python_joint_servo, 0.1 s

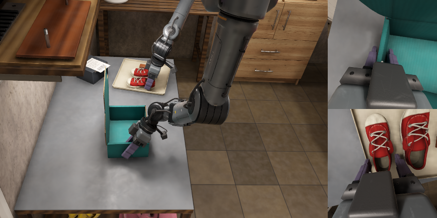R joints -23 47 -45 89 3 -35 73, 176 -346 33, 25 -6 -97, -25 -97 0, 70. L joints 8 13 -90 62 50 -52 47, 298 99 35, 59 20 -78, 3 -97 -23, 33. Torso joints 681. Base. Camera 314 908 964, -13 -74 -66, -99 11 8
right.servo_j([-0.393, 0.818, -0.788, 1.556, 0.059, -0.618, 1.283])
right.gripper.move(0.070)
left.servo_j([0.135, 0.222, -1.576, 1.087, 0.871, -0.901, 0.827])
left.gripper.move(0.033)
torso.move(0.681)
base.move(0.000, 0.000, 0.000)

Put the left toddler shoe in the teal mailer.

right.servo_j([-0.389, 0.811, -0.790, 1.543, 0.060, -0.613, 1.279])
left.servo_j([0.135, 0.219, -1.581, 1.079, 0.876, -0.897, 0.827])
